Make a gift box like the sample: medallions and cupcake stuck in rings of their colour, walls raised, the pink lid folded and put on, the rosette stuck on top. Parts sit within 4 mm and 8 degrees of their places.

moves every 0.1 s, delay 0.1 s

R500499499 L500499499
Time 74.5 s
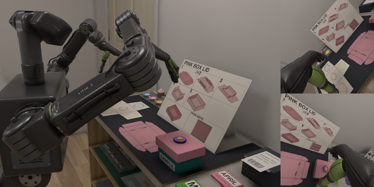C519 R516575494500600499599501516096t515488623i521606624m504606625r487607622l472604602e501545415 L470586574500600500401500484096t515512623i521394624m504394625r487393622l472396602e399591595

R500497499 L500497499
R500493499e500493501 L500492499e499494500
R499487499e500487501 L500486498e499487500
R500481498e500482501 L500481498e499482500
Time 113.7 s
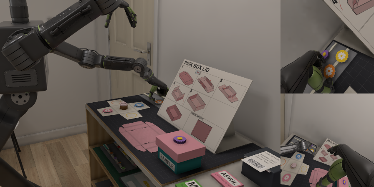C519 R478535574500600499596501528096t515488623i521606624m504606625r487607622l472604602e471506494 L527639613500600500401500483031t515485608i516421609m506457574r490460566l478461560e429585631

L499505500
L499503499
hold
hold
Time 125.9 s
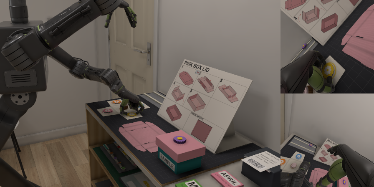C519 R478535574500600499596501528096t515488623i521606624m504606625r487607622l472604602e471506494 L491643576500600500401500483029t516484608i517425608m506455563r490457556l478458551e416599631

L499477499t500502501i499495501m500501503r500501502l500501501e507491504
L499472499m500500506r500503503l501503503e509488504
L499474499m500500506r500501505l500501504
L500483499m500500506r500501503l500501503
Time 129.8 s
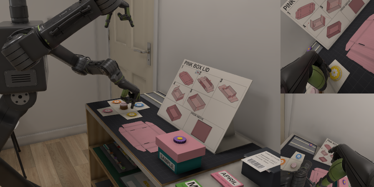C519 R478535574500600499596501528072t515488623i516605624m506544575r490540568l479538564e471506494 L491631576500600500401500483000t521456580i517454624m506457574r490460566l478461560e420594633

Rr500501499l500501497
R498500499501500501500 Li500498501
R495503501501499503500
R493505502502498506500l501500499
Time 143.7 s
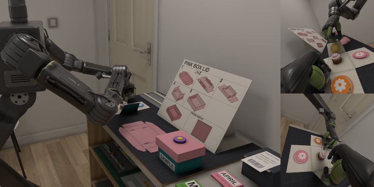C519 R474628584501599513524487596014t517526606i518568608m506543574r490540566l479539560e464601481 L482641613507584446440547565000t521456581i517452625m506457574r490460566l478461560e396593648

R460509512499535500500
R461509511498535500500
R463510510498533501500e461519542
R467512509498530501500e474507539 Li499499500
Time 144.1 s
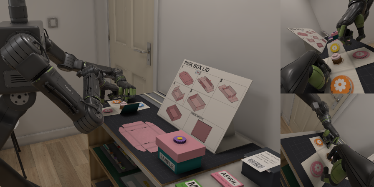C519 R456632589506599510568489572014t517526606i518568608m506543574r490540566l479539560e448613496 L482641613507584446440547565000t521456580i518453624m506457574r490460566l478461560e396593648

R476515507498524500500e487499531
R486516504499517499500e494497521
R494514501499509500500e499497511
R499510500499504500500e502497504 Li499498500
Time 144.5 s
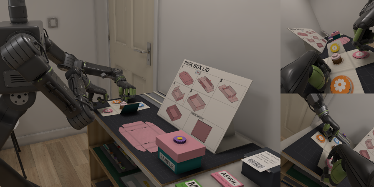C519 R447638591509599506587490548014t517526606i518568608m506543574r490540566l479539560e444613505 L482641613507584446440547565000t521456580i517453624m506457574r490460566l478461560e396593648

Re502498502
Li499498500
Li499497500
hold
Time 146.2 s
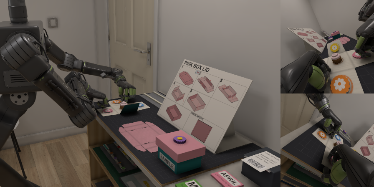C519 R447644591509600504588490546014t517526606i518568608m506543574r490540566l479539560e447611505 L481641613507584446440547565000t521456581i517451625m506457574r490460566l478461560e395593648

R505502501e503497501 Li498491501
R507502502e502498501
R508502503t501500501
R507498502
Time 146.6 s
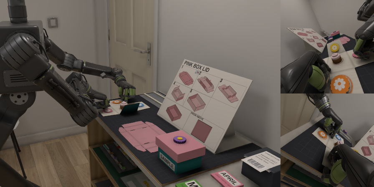C519 R449644592509600504588490546014t517526606i518568608m506543574r490540566l479539560e448610506 L481641613507584446440547565000t521456581i517450625m506457574r490460566l478461560e396593648

R507493501
R506487502e508493504
R507482502501500500500t500503499e514487507
R509479503e515485508 Li498492501
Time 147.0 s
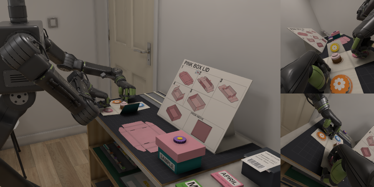C519 R450641592508600504588491546017t517524608i518568608m506543574r490540566l479539560e451607507 L481641613508584447440547565000t521456581i517450625m506457574r490460566l478461560e396593648

R511478504t500504498e514484509
R515479506502501497500t500506497e516481509 Li498492501
R520481508504501493500e515481507 Li498492501
R524485510505500490500t500507497e511486504 Li498493501
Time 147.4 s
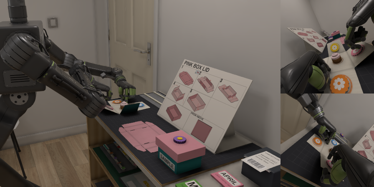C519 R454631595511599506588487545017t517524607i518568608m506543574r490540566l479539560e457600510 L482641613508584447440547565000t521456581i516447626m506457574r490460566l478461560e396593648

R526489511505500489500e508490503
R528494511505501489500t502505500 Li499496500
R528497512505500489500t502502503 Li499497500
R527501512505500490500t502498504 Li499497500
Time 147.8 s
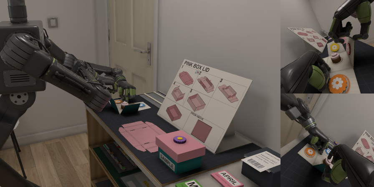C519 R465626600526595514585470544008t516532601i518568608m506543574r490540566l479539560e460596511 L482641613508584447440547565000t521456581i516447626m506457574r490460566l478461560e396593648

R527501512505500490500t501497504 Li499498500
Rt500497502 Li499498500
R498497498500500500500t500497502 Li499498500
R485498492498500505500t500497501e500501500
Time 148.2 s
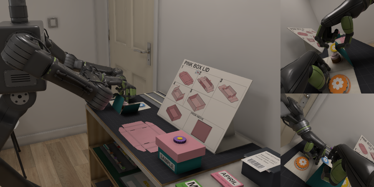C519 R473626604536591518581460542012t518528607i518568608m506543574r490540566l479539560e461596511 L482641613508584446440547565000t521456581i516447626m506457574r490460566l478461560e396593648

R478500488496500508500e498502500 Li499499500
R475503487495500510500e496505500
R476506488495500511500t500500499e494506500
R479507489495500509500t499500499 L498502499i499499500
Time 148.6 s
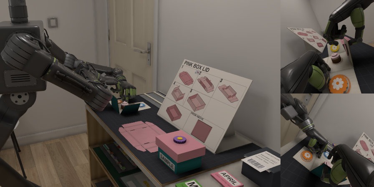C519 R463627599524596513585473544015t518526607i518568608m506543574r490540566l479539560e460598510 L482641613508584446440547565000t521456581i516448626m506457574r490460566l478461560e396593648

R483506491496500507500 L498494498i499500499
R488501494498500505500 L498480499
R491492495 L498464501i500499500
R491481495 L499456502i500499500e495480514
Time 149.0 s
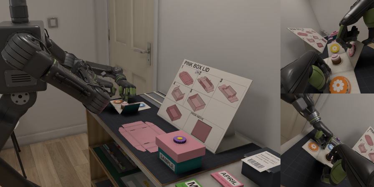C519 R457629596515599508588483545015t517526606i518568608m506543574r490540566l479539560e458599510 L482636613507585447440546565000t521456581i517451625m506457574r490460566l478461560e394590650

R491472495e510483509 L499455503
R493471496e516475511 L499462504
R497477498e515476509 L499472503i500498501
R499487499e509484506 L499484501i500498501
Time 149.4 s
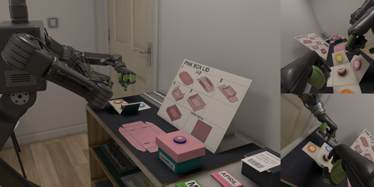C519 R454618594515598508587483545015t517526606i518568608m506543574r490540566l479539560e463591514 L481619615507585447440546565000t521456580i517453624m506457574r490460566l478461560e392582655

R499494499
Li499500500
L499499498i500501500
hold
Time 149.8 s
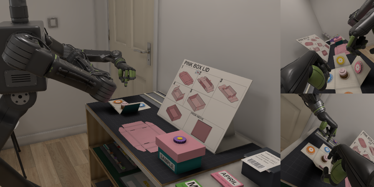C519 R454616594515599508587483545015t517526606i518568608m506543574r490540566l479539560e464589514 L481616615507585447440546565000t521456581i517452624m506457574r490460566l478461560e392582655

hold
hold
R499499498
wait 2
R499499499
Rt505503501i499504503m500500502
Rt527516502i499519510m499501517r500499508l500500501
Rt544535495i501552504m497533547r498512537l499501517
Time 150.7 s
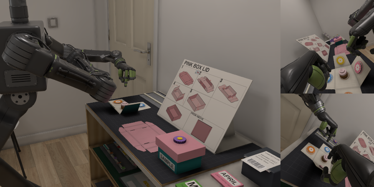C519 R454616594515599508587483545014t524529608i517573612m506543579r490540568l478539560e464589514 L481616615507585447440546565000t521456581i517452624m506457574r490460566l478461560e392582655

Rt544551481i504561493m498586541r493556553l491525541
Rt522558469i508554480m499605509r493600525l483568534
Rt496549469i509525486m501580481r494592496l482582506
Rt488529480i506509492m501527486r499549482l487553492
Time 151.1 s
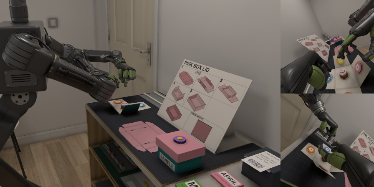C519 R454616594515599508587483545035t568592581i524639601m504643611r482628612l463598602e464589514 L481616615507585447440546565000t521456581i517452624m506457574r490460566l478461560e392582655

Rt490511493i501498502m500503498
Rt497493506i494475519m499478514r501493505l498501500
Rt494477513i490443528m499427513r502449517l502481510
Rt483463513i493417520m501402478r506410494l512440505
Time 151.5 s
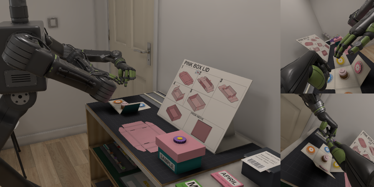C519 R454616594515599508587483545009t556595582i520617618m503622622r483626612l459613595e464589514 L481616615507585447440546565000t521456581i517452624m506457574r490460566l478461560e392582655

Rt471455502i498431506m503423457r507413458l518425476
Rt472463496i501461497m502466455r504451448l514445459
Rt481478495i501489498l508481462
Rt491490497i500497499m500499492l503498484
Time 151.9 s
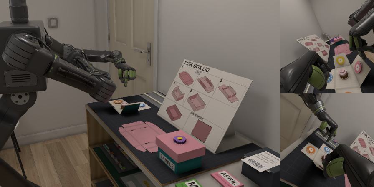C519 R454616594515599508587483545000t526549584i517551625m506544577r490540570l477539565e464589514 L481616615507585447440546565000t521456581i517452624m506457574r490460566l478461560e392582655

Rt497497497m500499497r500500496l501500495
Rt498498499i500498500r500500498 Lt500500503i499496501
Rt498498498i500499500 Lt499503520i498481504
Rt498498499i500498500 Lt497522539i497460503
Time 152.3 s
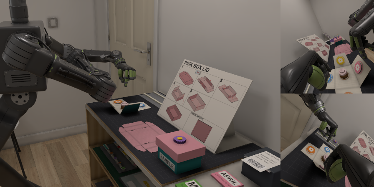C519 R454616594515599508587483545000t522545581i517549625m506543574r490540566l478539560e464589514 L481616615507585447440546565000t520456592i516442627m506457574r490460566l478461560e392582655

Lt495545540i498451499l501500500
Lt496549524i500460495
Lt497538505
Ri500501500
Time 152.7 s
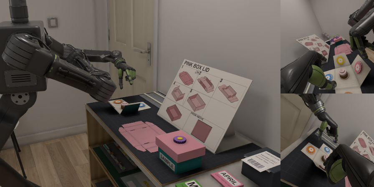C519 R454616594515599508587483545000t521544580i517547624m506543574r490540566l478539560e464589514 L481616615507585447440546565062t516504625i515397624m506457574r490460566l478461560e392582655

Lt499508498
Li500499500
hold
R501499497500498500500 L496501500502501500500t500485501i499517500
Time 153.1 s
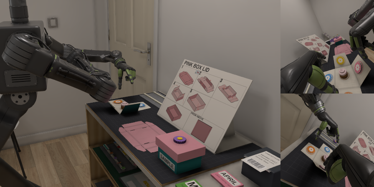C519 R454616594515599508587483545000t521544580i517548624m506543574r490540566l478539560e464589514 L481616615507585447440546565072t515512623i515394623m506457574r490460566l478461560e392582655

R504500495501493498500 L491505502505502499500t500483499i499518498
R510502491503486496500 L482513504511505498500t500484497i500516496
R516505485504479494500 L472521507517507498500t500489490i501514483
R520507481505473493500e524489443 L465527509521509498500t501489485i502512486
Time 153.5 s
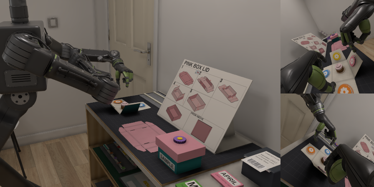C519 R458618591518597514576477561000t521544580i517548624m506543574r490540566l478539560e470588503 L474622618506592460445536576041t515493620i515416619m506457574r490460566l478461560e387579657

R522507480506470492500e522485435 L463531510522510498500t501490486i501510489
R523507479506468491500e517481433 L468530508519508498500t501489491i501509497
R524508479506467491500e511478436 L477528506514506498500t501490497i501506500
R523510482506469492500e506478448 L487522503509504499500t501495499i501505500
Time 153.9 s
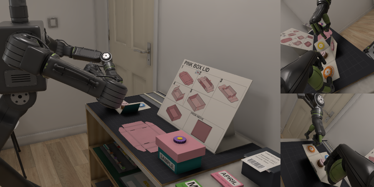C519 R468621584519593531537463585000t521544580i517548624m506543574r490540566l478539560e478580475 L461636623505599487456514589021t516479607i517429608m506457574r490460566l478461560e378575660

R521515485505474493500e502483464 L495515501i500503500
R517522491504480494500 L499508499
R511529498503487496500 Lt500499500
R505529503502493499500
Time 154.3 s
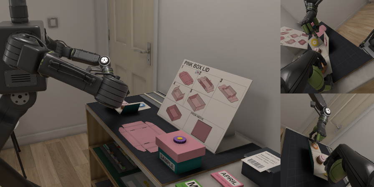C519 R476631580516589542506456590000t521544580i517548624m506543574r490540566l478539560e478578465 L460641623505599490457511590018t517477606i517432608m506457574r490460566l478461560e378576659

R502522504501496500500 Lt500498500i501503499m500500499r500500499l501500499
R501512502 L499498499501500500500t500497500i500501500m501500500l501500500
R500504500 Lt500498499i500502499
R499500499 Lt500498500i499499500m500500501
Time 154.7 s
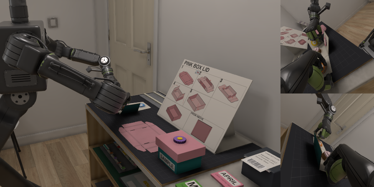C519 R476638582515589544503455589000t521544580i517548624m506543574r490540566l478539560e476582467 L460641624505599491457510590014t517474606i517434607m507457574r490460566l479461559e378576659

Li500499500
hold
R499501499
R499506499
R500509499 L500502499
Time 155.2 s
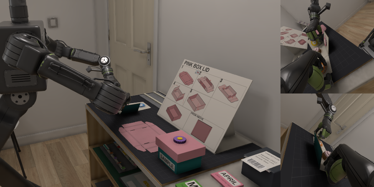C519 R476638582514589544503455589000t521544580i517548624m506543574r490540566l478539560e476583467 L460641624505599491457510590013t517473606i517433607m506457575r490460566l479461559e378576659

R500509499 L500507498
R499507499 L500510498
R499509499i499503501 L500508499500501500500
R499510499499501500500 L501505498
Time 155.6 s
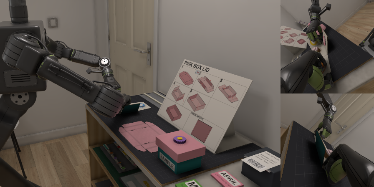C519 R476640582515588545503454589000t521544580i517548624m506543574r490540566l478539560e474585467 L460644623505599491457511590013t517473606i517433607m506457575r490460566l479461559e379578659

L502503496
L502503494t500501501
L503503492
L503499492499500500500
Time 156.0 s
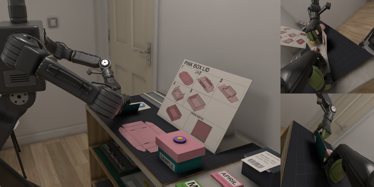C519 R476641582515588545504454589000t521544580i517549624m506543574r490540566l478539560e474586467 L460644622505599491458510590014t517474606i517433607m506457575r490460566l479461559e380579658

L502494493
Ri500502501 L502488493
L503483492t500497498
Ri500501500 L504480490
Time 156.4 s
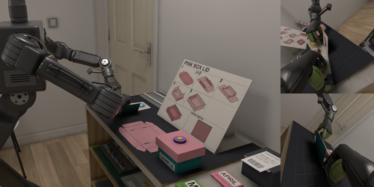C519 R476640582515588545504454589000t521544580i517547624m506543574r490540566l478539560e474585467 L461641621505599491458510590017t517477609i517433607m506457575r490460566l479461559e380577659

Ri500500499 L505478487t500495497
L506478483497500499500
Ri500503501 L509480478493500497500t500494497
Ri500497499 L510484476490501495500t500494497
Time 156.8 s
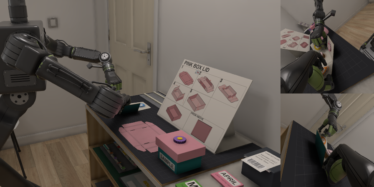C519 R476640582515588545504454589000t521544580i517548623m506543574r490540566l478539560e474585467 L463632617506599488457513590017t518477606i517433607m506457575r490460566l479461559e381576659

Ri501495499 L511489473488501495500t499494498
Ri501493498 L512493473488500495500t499495500e506509496
Ri501492497 L512492475489500495500e507510495
Ri501493497 L511494475489500495500t500499501e507514493
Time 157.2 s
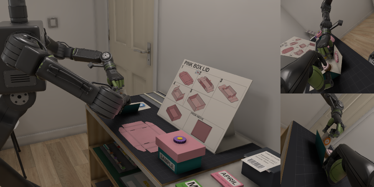C519 R476640582515588545504454589000t521544580i517547624m506543574r490540566l478539560e474586467 L468627606514595473460531586011t517470604i517433607m506457575r490460566l479461559e383580657

Ri501492497 L511498474489500495500t500501501
L507500483t500502501
Ri502491496 L500498499500500500500t500503501
Ri502492496 L494498513505499502500
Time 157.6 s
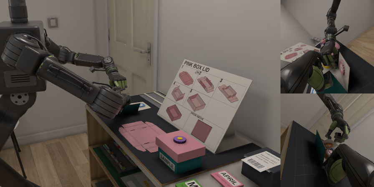C519 R476640582515588545504454589000t521544580i518546624m506543574r490540566l478539560e474586467 L472626597518591462462542582011t517471606i517433607m506457575r490460566l479461559e385584655

Ri501493496 L490500522509500504500
L488503524511500505500
Ri501491496 L488506524511500505500
Ri501492497 L490507520509500504500
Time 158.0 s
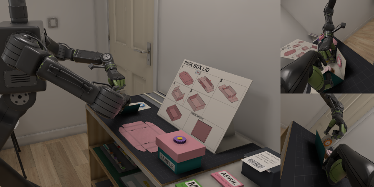C519 R476640583515588545503454589000t521544580i518545623m506543574r490540566l478539560e474586467 L467627607513596474459529587013t517473606i517433607m506457575r490460566l479461559e382579658

L493507516508500503500
R498511497i499492496 L495502511506499503500
Ri501494497 L496493508503497502500
Ri501493497 L502487505501492502500
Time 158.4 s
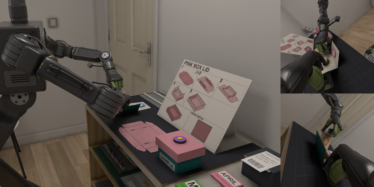C519 R476640583515588545503454589000t521544580i518543623m506543574r490540566l478539560e474586467 L464629614508598484457518588013t517473606i517433607m506457575r490460566l479461559e380575660

Ri501494497 L509485502501486503500
Ri501495497 L519490498502478504500
Ri501494497 L529499492502472506500
Ri501493497 L536505488502468506500
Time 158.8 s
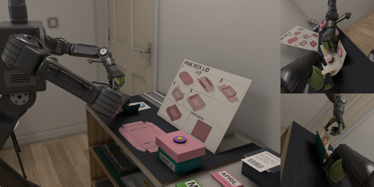C519 R476640583515588545503454589000t521544580i518544623m506543574r490540566l478539560e474586467 L470625615507599488435514575013t517473606i517433607m506457575r490460566l479461559e383574660

L539507486502467506500
Ri502492496 L540508486502466506500
Ri501495497 L540508487503466506500
L540508487503465506500
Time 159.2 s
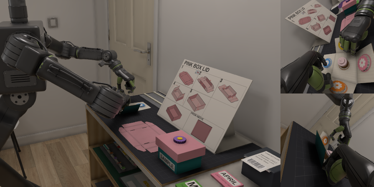C519 R476640583515588545503454589000t521544580i518543623m506543574r490540566l478539560e474586467 L486628610501600492406504535013t517473606i517433607m506457575r490460566l479461559e397581654

Ri501496498 L540508486503465506500e546518470
Ri501495498 L539510486503466506500e547514466
L537510488503468506500
Ri501494497 L529513490503472505500
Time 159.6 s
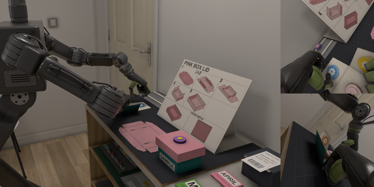C519 R476640583515588545503454589000t521544580i518544623m506543574r490540566l478539560e474585467 L503632605495600495401494486013t517473606i517433607m506457575r490460566l479461560e417588640

Ri501493497 L520516493502479504500
L511516496502487503500
L504513498501493501500
Ri501493496 L500508499
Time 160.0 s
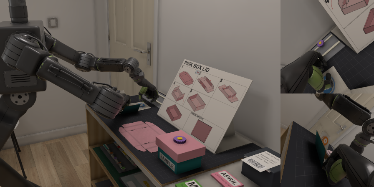C519 R476640583515588545503454589000t521544580i518544623m506543574r490540566l478539560e474586467 L511639602491599495410490459013t517473606i517433607m506457575r490460566l479461560e425591631

L499504500500499500500
hold
hold
Ri501493497
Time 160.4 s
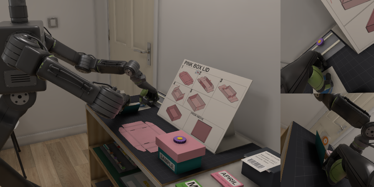C519 R476640583515588545503454589000t521544580i518544623m506543574r490540566l478539560e474586467 L511640603491599495410490458013t517473606i517433607m506457575r490460566l479461560e425591631

L500501500
Ri501492497 L500506500
Ri502491496 L500509499
L500508499
Ri502490495 L498505499
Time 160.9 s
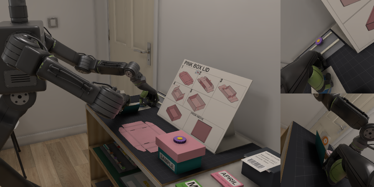C519 R476640583515588545503454589000t521544580i518544623m506543574r490540566l478539560e474586467 L511643602491599495410490458013t517473606i517433607m506457575r490460566l479461560e424592630

L495502499
L493502498
L493501497
L493498497
